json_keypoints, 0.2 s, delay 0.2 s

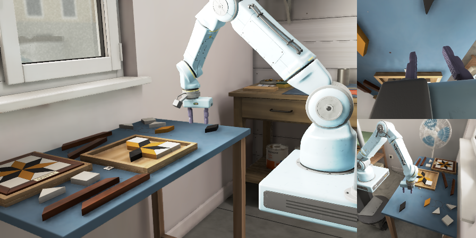R 564 -100 844, 1 -6 -100, -98 -19 0, 49. Camera -136 1040 1146, 54 -81 -22, -84 -55 -4
{"arm": {"points": [563.1, -92.7, 963.3, 597.8, -93.0, 843.5, 530.5, -106.3, 843.6]}}

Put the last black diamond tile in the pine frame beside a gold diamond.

{"arm": {"points": [564.1, -184.7, 952.3, 596.8, -176.5, 832.1, 531.0, -195.8, 832.4]}}
